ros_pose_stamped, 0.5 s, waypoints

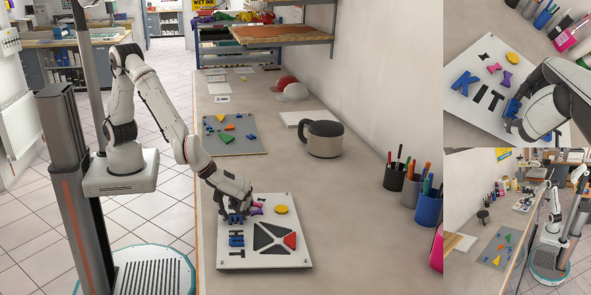R 482 -430 51, 1 0 -100, 99 -11 1, 25, tips 21 34 176, 21 97 178, 9 64 89, -15 61 79, -31 59 72. Base. Camera 378 -1397 764, 6 90 -43, 100 -9 -4
pose: {position: {x: 0.4823, y: -0.4298, z: 0.0512}, orientation: {x: 0.744, y: 0.668, z: 0.003, w: 0.004}}
gripper: {position: 0.0247}
thumb: {thumb_x: 0.0208, thumb_y: 0.0345, thumb_z: 0.1762}
index: {index_x: 0.0212, index_y: 0.0967, index_z: 0.1780}
middle: {middle_x: 0.0092, middle_y: 0.0643, middle_z: 0.0892}
ring: {ring_x: -0.0147, ring_y: 0.0612, ring_z: 0.0793}
little: {little_x: -0.0312, little_y: 0.0594, little_z: 0.0718}
base: {forward: 0.0000, left: 0.0000, turn_left: 0.000}

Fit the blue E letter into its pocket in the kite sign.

pose: {position: {x: 0.4827, y: -0.4296, z: 0.0465}, orientation: {x: 0.745, y: 0.667, z: 0.003, w: 0.004}}
gripper: {position: 0.0097}
thumb: {thumb_x: 0.0210, thumb_y: 0.0425, thumb_z: 0.1747}
index: {index_x: 0.0224, index_y: 0.0887, index_z: 0.1765}
middle: {middle_x: 0.0092, middle_y: 0.0644, middle_z: 0.0892}
ring: {ring_x: -0.0150, ring_y: 0.0616, ring_z: 0.0789}
little: {little_x: -0.0302, little_y: 0.0587, little_z: 0.0727}
base: {forward: -0.0001, left: 0.0000, turn_left: 0.000}
